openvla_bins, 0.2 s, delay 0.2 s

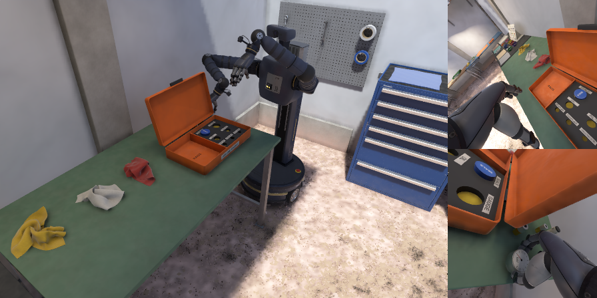R -94 -249 2025, -5 77 64, -86 29 -42, 43, tips 15 16 124, 23 75 125, 6 74 125, -9 40 59, -21 40 54. L 82 -354 1513, -1 81 58, 71 -40 57, 96, tips 15 12 123, 21 -106 124, 4 -106 125, -13 -107 122, -28 -104 102. Base. Camera 1803, 1 -82 -58

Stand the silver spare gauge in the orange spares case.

139 108 119 128 128 128 76 128 128 128 128 128 128 128 128 128 128 129 127 128 128 127 128 128 128 128 128 128 255 128 128 128 128 128 128 128 128 128 128 128 128 128 128 128 128 128 128
